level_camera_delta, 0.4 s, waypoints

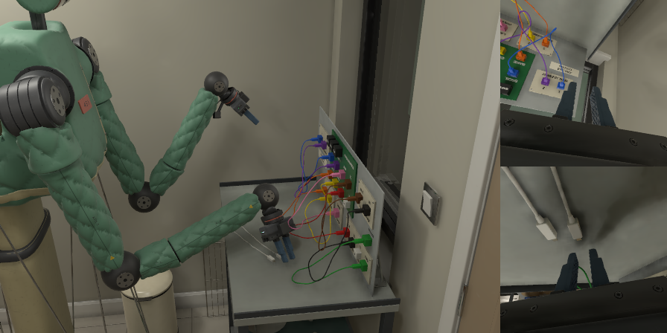R 103 956 1299, 33 84 -44, 79 0 61, 19. L 2 647 1745, 64 74 21, -31 0 95, 24. Base. Camera 983, -1 44 90, 100 2 0

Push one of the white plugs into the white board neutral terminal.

R476509532500500500500 L499500501 B500500500
